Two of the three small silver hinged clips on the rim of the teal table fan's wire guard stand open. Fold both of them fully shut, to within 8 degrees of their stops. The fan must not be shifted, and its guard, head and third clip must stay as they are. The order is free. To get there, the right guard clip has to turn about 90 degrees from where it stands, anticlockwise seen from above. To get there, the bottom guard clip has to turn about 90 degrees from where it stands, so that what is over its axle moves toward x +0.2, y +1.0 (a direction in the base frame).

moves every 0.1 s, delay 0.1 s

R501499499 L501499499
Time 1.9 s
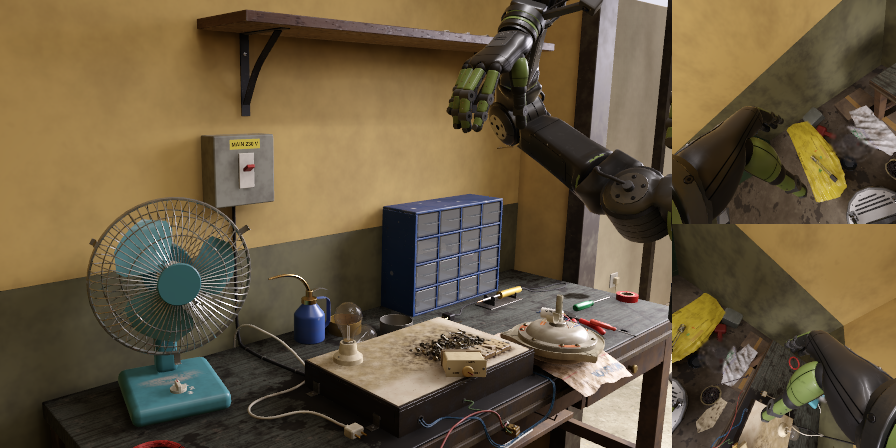C512 R560511488500600501424500435096t515488623i521606624m504606625r487607622l472604602e589510562 L591509408500600500576500565096t515512623i521394624m504394625r487393622l472396602e666479373

Rt505503501i501504499m500501500
Rt529521502i504514494m500511498r499504499
Rt553554491i508529482m501529491r497517493l495505497
Rt549582470i511535473m501538483r493529484l488512491
Rt525573464i509524479m502534478r492532477l486517484
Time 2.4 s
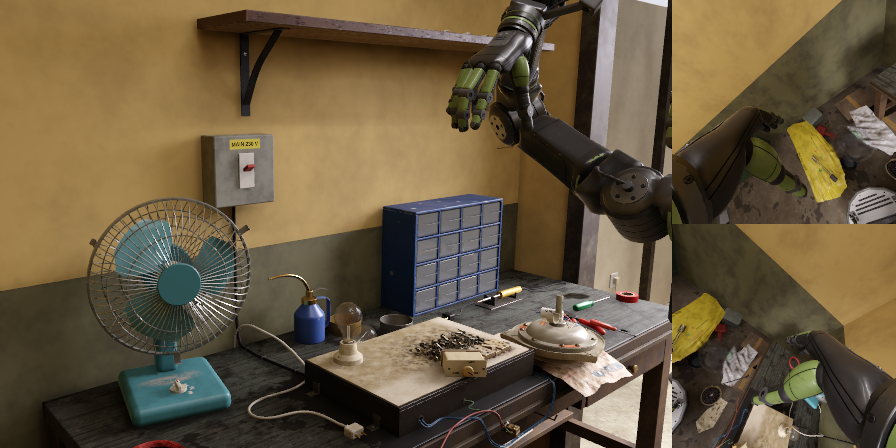C512 R560511488500600500424500435095t547510625i525620618m504620623r486613620l471606602e588510562 L591509408500600500576500565096t515512623i521394624m504394625r487393622l472396602e666479373

Rt500545475i505511488m501521482r493522481l486514484
Rt494517490i502505493m501510489r496512487l490508489
Rt494508496m500504495l494503494
Rt497506497
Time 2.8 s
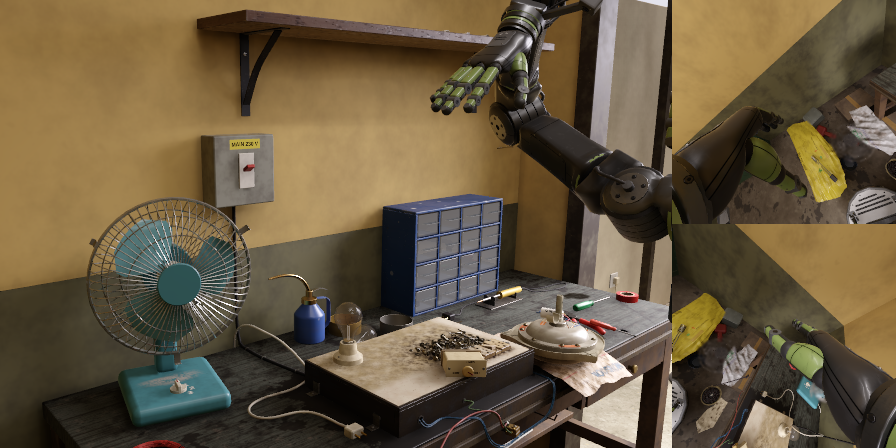C512 R560511488500600501424500435053t572582590i534643597m506656599r477646596l453623584e588510562 L591509408500600500576500565096t515512623i521394624m504394625r487393622l472396602e666479373

R502501499 L502501500
R502505499e500507500 L502506499e500506501
R501510500e500513500 L501511499e499513501
R501516500e500518500 L501516499e499518501
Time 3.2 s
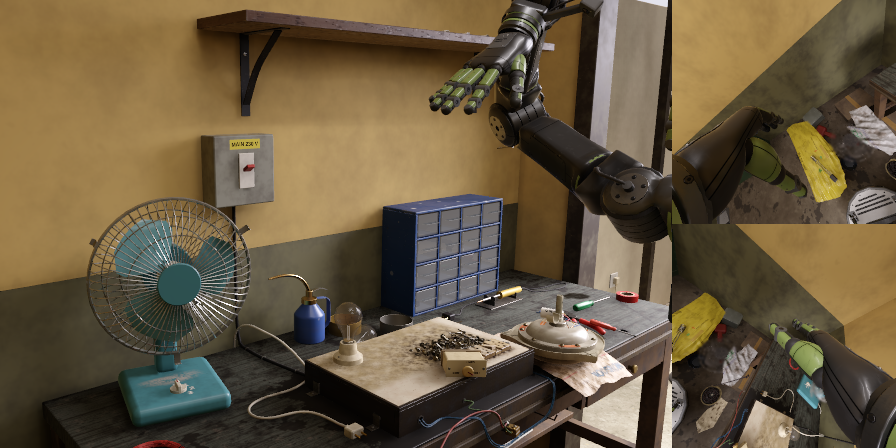C512 R560513488500600501424500435048t569588587i534643597m506657597r477648593l451622584e588511562 L591510408500600500576500565096t515512623i521394624m504394625r487393622l472396602e666480373

R501521499e499522501 L501521500e499520500
R501526499e496527501 L501526500e499522499
R501523499e498525501 L501523499e499522499
R501519499e500521500 L501520499e500521500
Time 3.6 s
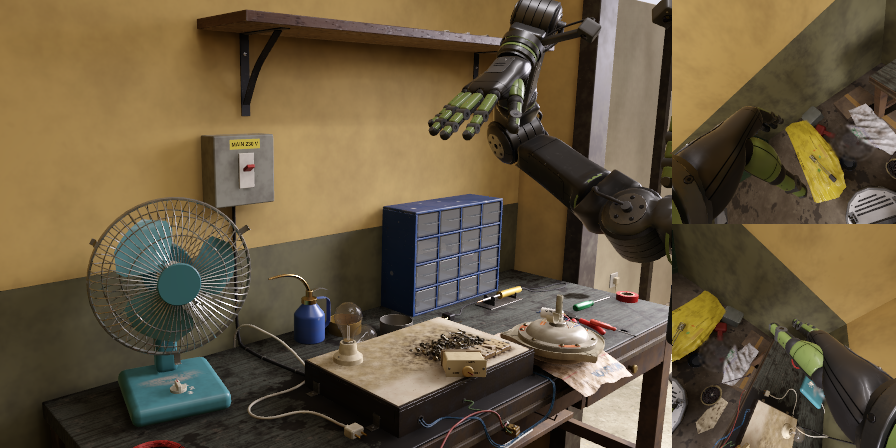C512 R560522488500600501424500435048t569588587i534643597m506657597r477648593l451622584e588521562 L591520408500600500576500565096t515512623i521394624m504394625r487393622l472396602e666488372

R501520499e499522500 L501521499e500521500
R501519499e499522500 L502520499e500520501
R501519499e500521500 L501519499e500520501
R501519499e500521500 L501519499e499520501
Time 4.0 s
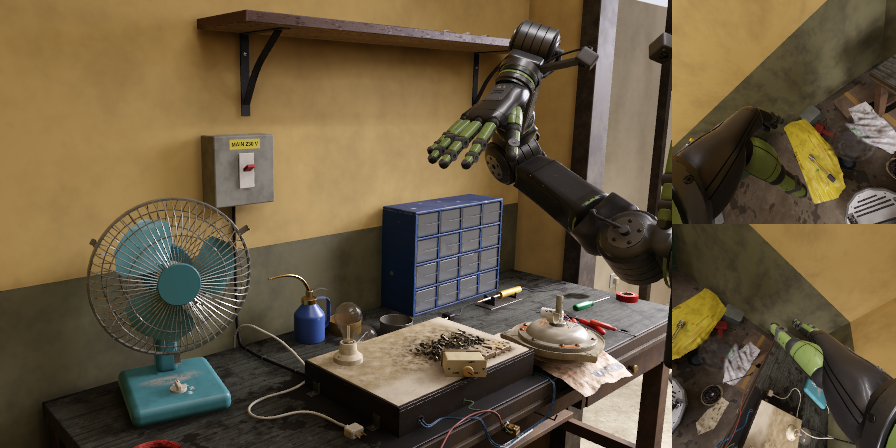C512 R560532488500600500424500435047t569588587i534643597m506657597r477648593l451622584e587530562 L591530408500600500576500565096t515512623i521394624m504394625r487393622l472396602e666498372

R501520499e500522500 L501520499e499521500
R501520499e500522500 L501520499e499521501
R501521499e500522500 L500521499e499521501
R501519499e500521500 L500520499e499520501
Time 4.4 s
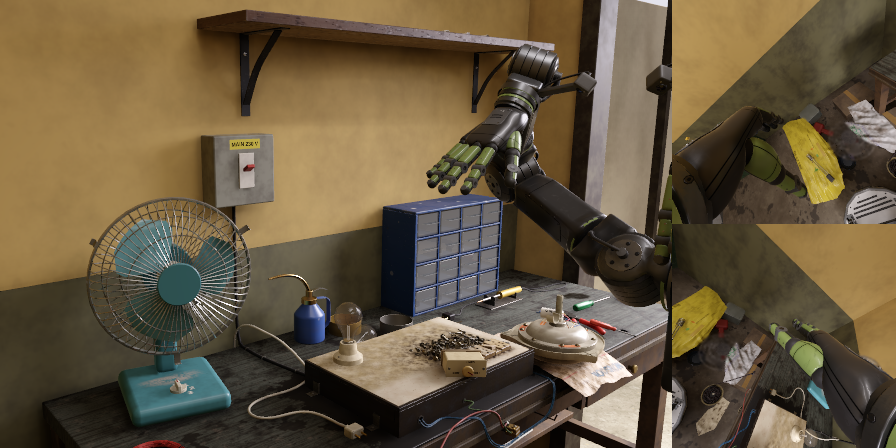C512 R560541488500600500424500435047t569588587i534643597m506657597r477648593l451622584e588539562 L591539408500600500576500565096t515512623i521394624m504394625r487393622l472396602e666507372

R500518499e500521500 L501520499e499520501
R500519499e500521500 L501519499e500520501
R501519499e500521500 L501519499e500520501
R501518499e500519500 L500518499e499520501
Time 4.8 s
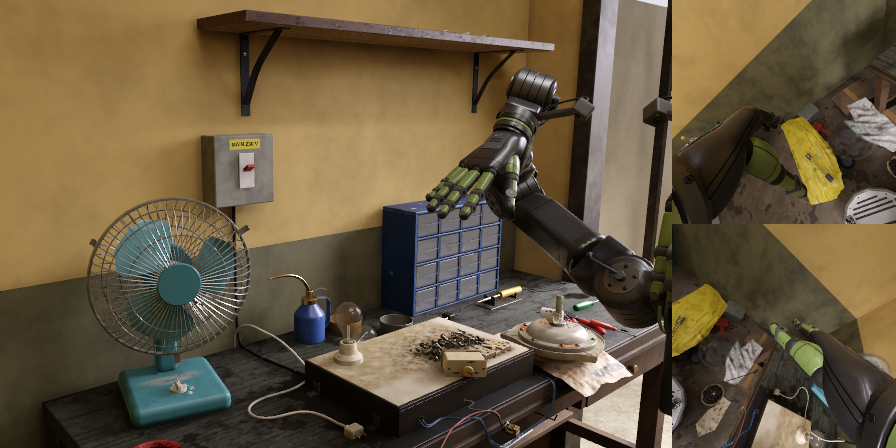C512 R560550488500600500424500435047t569588587i534643597m506657597r477648593l451622584e588548562 L591548408500600500576500565096t515512623i521394624m504394625r487393622l472396602e666516372

R500514499e502516499 L500515499e499519502
R500508498e502511499 L500509498e500513502
hold
R500500499
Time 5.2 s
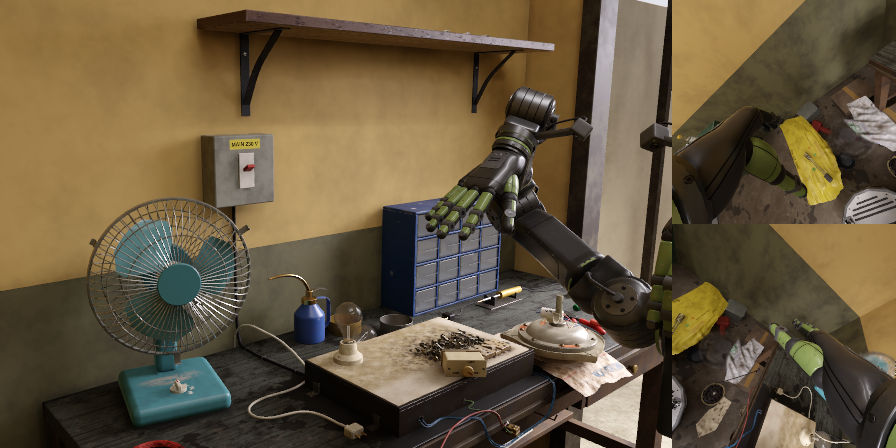C512 R560556489500600500424500435047t569588587i534643597m506657597r477648593l451623584e588555562 L591554408500600500576500565096t515512623i521394624m504394625r487393622l472396602e666524373

R500500499
L500501499
hold
R498501500500501501500
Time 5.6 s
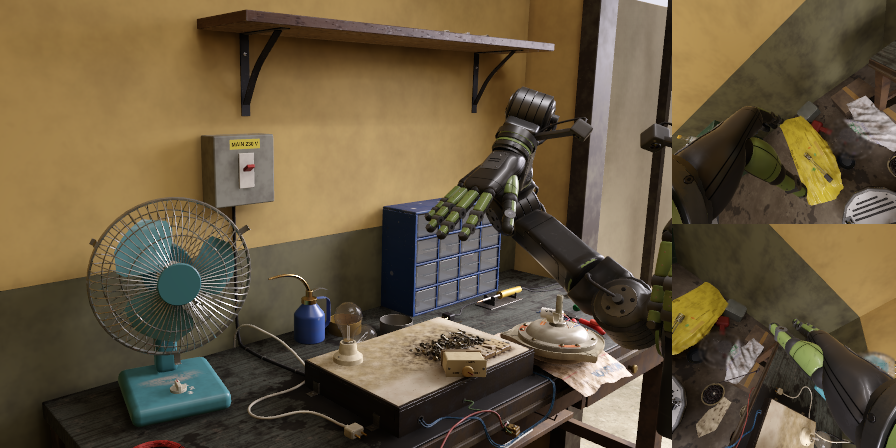C512 R560556489500600500424500435048t569588587i534643597m506657597r477648593l451623583e588555562 L591554408500600500576500565096t515512623i521394624m504394625r487393622l472396602e666524373

R490503504498506502500
R480505508496511503500
R471508511495514504500
R467509513495516505500
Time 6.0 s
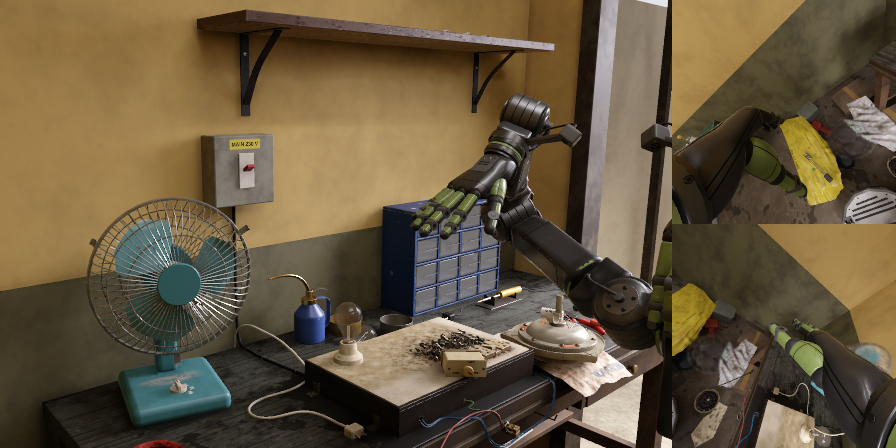C512 R554558491496600496417495444048t569588587i534643597m506657597r477648593l451623583e587559563 L591554408500600500576500565096t515512623i521394624m504394625r487393622l472396602e666524373

R467509512495517505500e489523502
R468509511494517505500e497518504
R471509510495515505500e499516504
R474507509496513505500
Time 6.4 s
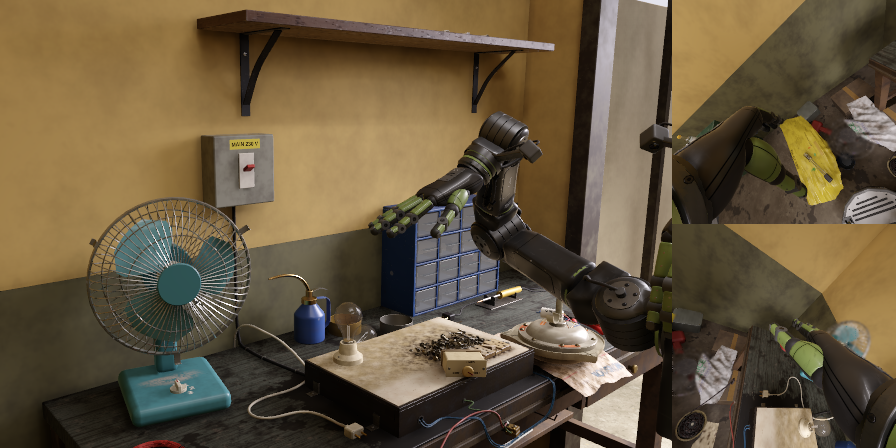C512 R539562496487599489407484468048t569588587i534643597m506657597r477648593l451623583e583568564 L591554408500600500576500565096t515512623i521394624m504394625r487393622l472396602e666524373

R477506507497511504500
R479506506497510503500
R479506506497511504500
R477507507496512504500
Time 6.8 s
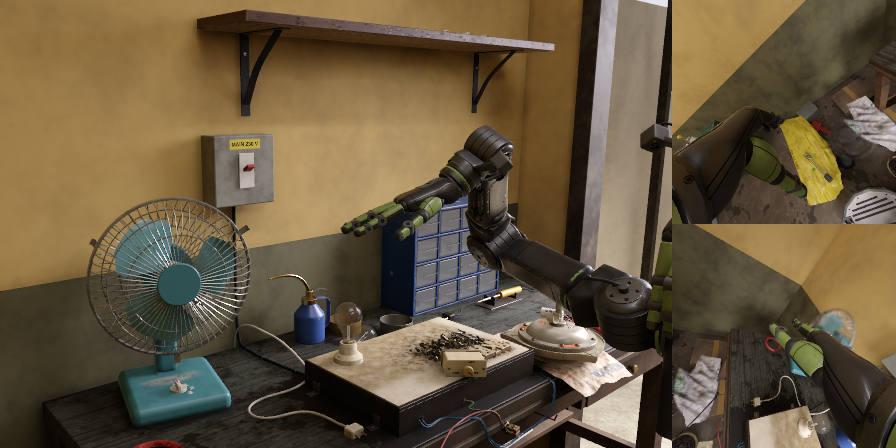C512 R530565499481597487404479482048t569588587i534643597m506657597r477648593l451623583e581573564 L591554408500600500576500565096t515512623i521394624m504394625r487393622l472396602e666524373

R472508510495515505500
R467509511494517506500
R466510512494518506500
R466510512494518505500
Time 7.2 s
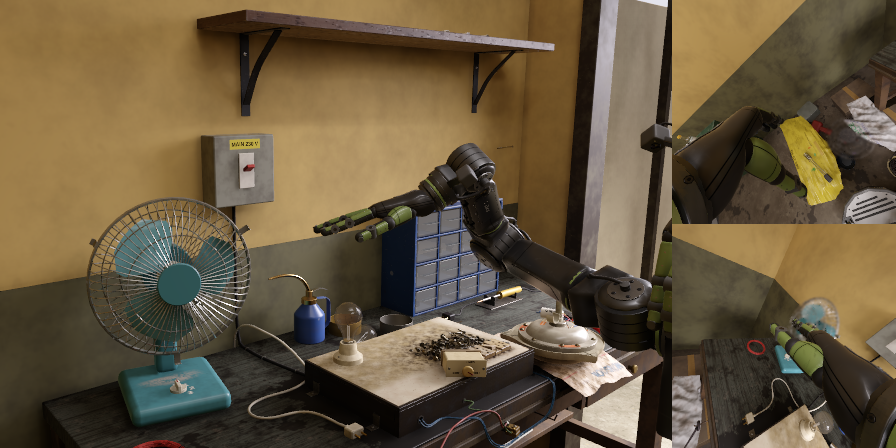C512 R515569504469594484405470509048t569588587i534644597m506657597r477648593l451623583e583574566 L591554408500600500576500565096t515512623i521394624m504394625r487393622l472396602e666524373

R466509512495517505500
R466509512495517506500
R467509512494518506500
R468509513494518506500
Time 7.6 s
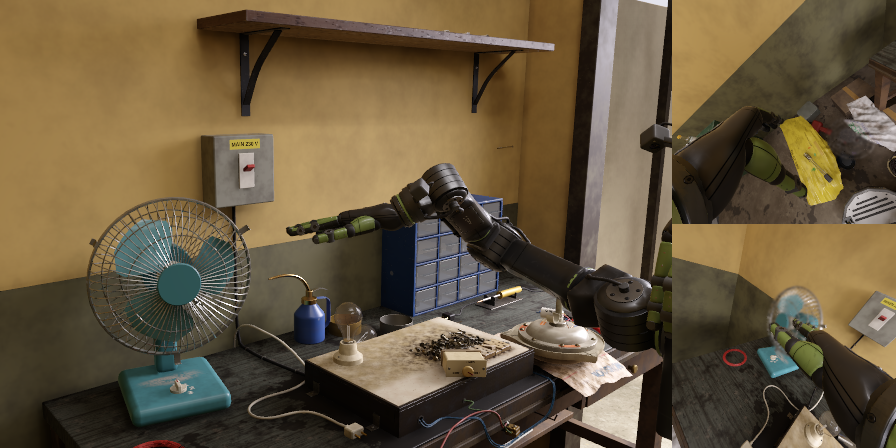C512 R500573510458590485413465536048t569588587i534644596m506657597r477648593l451623583e581574565 L591554408500600500576500565096t515512623i521394624m504394625r487393622l472396602e666524373

R468509514494517506500
R468508515494517506500
R469508516495518506500
R470507517495518505500
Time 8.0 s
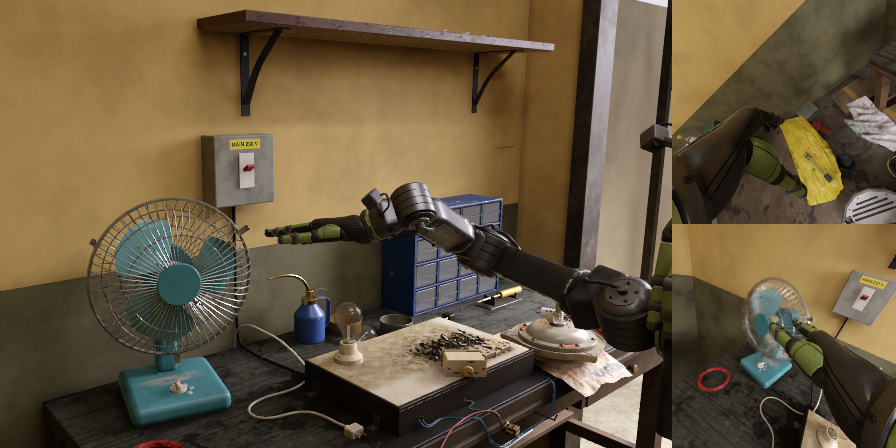C512 R485577516447584489429463560048t569588587i534644596m506657597r477648593l451623583e575577561 L591554408500600500576500565096t515512623i521394624m504394625r487393622l472396602e666524373

R471507517494517505500
R473507518494517506500
R478505516496515505500
R484503512497511504500
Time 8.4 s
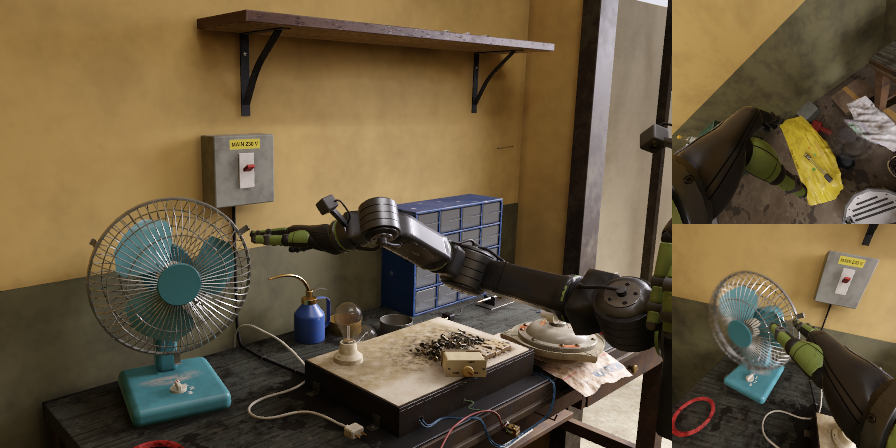C512 R472581525439579496450465579048t569588587i534644596m506657597r477648593l451623583e566585554 L591554408500600500576500565096t515512623i521394624m504394625r487393622l472396602e666524373

R492500506
hold
hold
R502499499500500500500
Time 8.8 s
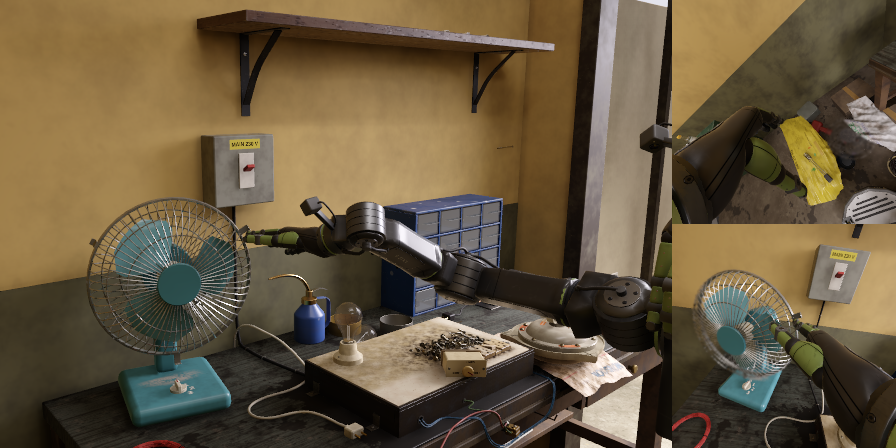C512 R469581527437578499456466583048t569588587i534644596m506657597r477648593l451623583e562588551 L591554408500600500576500565096t515512623i521394624m504394625r487393622l472396602e666524373

R501499500
R500496500e499499500
R500494502500501500500e498499499
R497496507
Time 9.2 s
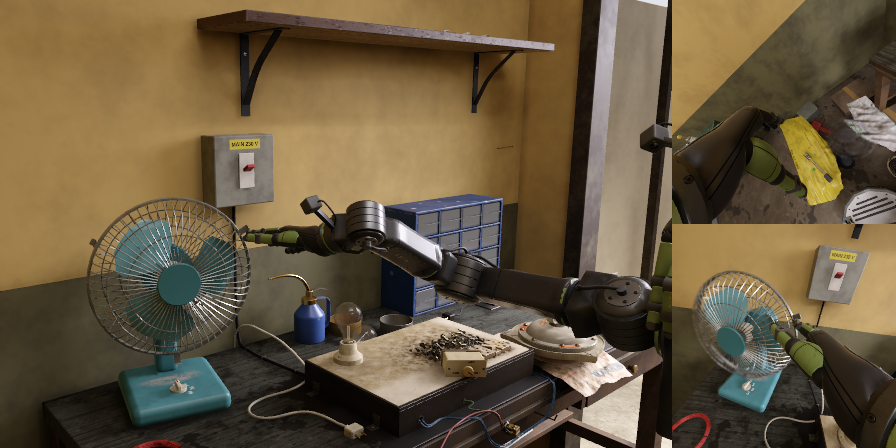C512 R468580528437578499457466583048t569588587i534644596m506657597r477648593l451623583e562588551 L591554408500600500576500565096t515512623i521394624m504394625r487393622l472396602e666524373

R494498512500500500500
R494498514
R495499511i500503495
R495500506i500504494
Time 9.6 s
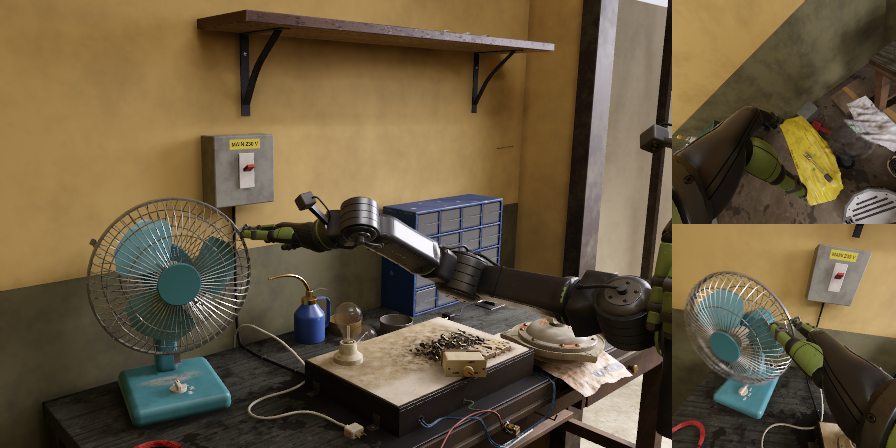C512 R466580533437578499457466584048t569588587i534644596m506657597r477648593l451623583e563587551 L591554408500600500576500565096t515512623i521394624m504394625r487393622l472396602e666524373

R495502501i500504494
R494502498i501504494
R495502497i501504494
R497502497
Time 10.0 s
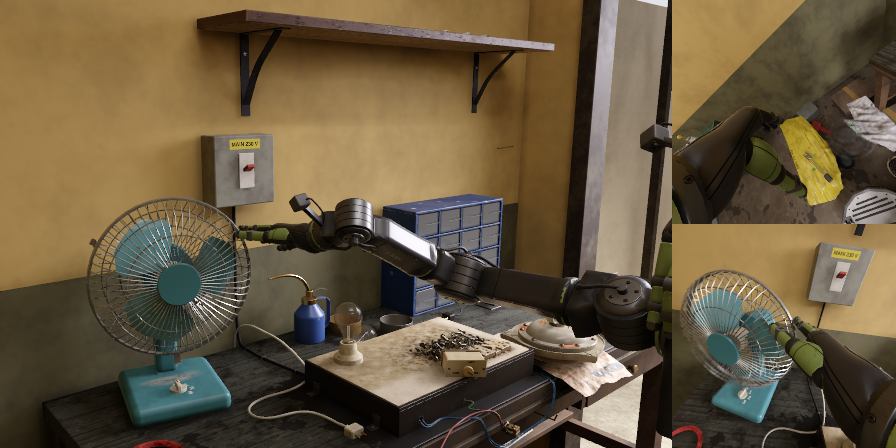C512 R463581534437578500457466584049t569588587i533647592m506657597r477648593l451623583e562588551 L591554408500600500576500565096t515512623i521394624m504394625r487393622l472396602e666523373

R500500498i502501498
R507496498i502499500
R513493496
R516493490i501498501
